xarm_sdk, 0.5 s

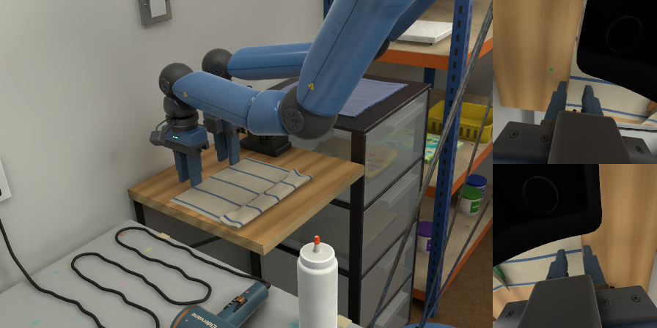R 559 74 34, -1 0 -100, 100 -5 -1, 27. L 569 198 34, 0 0 -100, -100 5 0, 26. Base. Camera -195 931 579, 57 -69 -44, -79 -60 -7
right.set_servo_cartesian([559.4, 73.6, 34.4, -179.6, 0.2, 86.9])
right.set_gripper_position(242)
left.set_servo_cartesian([569.0, 197.7, 34.4, 179.8, 0.3, -93.0])
left.set_gripper_position(238)
base.move(0.0, 0.0, 0.0)

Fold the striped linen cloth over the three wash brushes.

right.set_servo_cartesian([558.0, 71.4, 17.6, -179.9, 0.1, 86.9])
left.set_servo_cartesian([567.2, 194.8, 17.6, 180.1, 0.3, -93.0])
base.move(-0.3, 0.0, 0.0)
